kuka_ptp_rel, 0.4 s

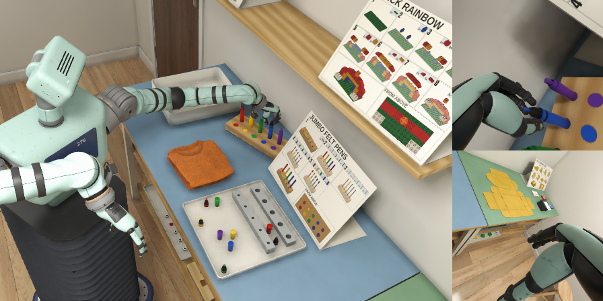R joints 139 71 -104 115 -110 81 -131, 478 -144 1187, 0 0 -100, 100 0 0, 81, tips 13 -10 103, 18 89 104, 3 90 105. L joints -2 62 33 75 57 -77 44, 352 765 907, -2 13 -99, -63 -77 -9, 19, tips 11 -24 105, 19 -57 106, 2 -54 105. Torso joints 245. Base. Camera 1005 -553 2064, -41 62 -67, 81 58 5

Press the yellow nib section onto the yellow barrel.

L: PTP_REL {A1 -2.81, A2 2.70, A3 4.44, A4 8.43, A5 7.33, A6 -9.77, A7 4.25}
L: GRIP(30.7)
L: SET_middle({middle_x 1.0, middle_y -0.5, middle_z -0.7})
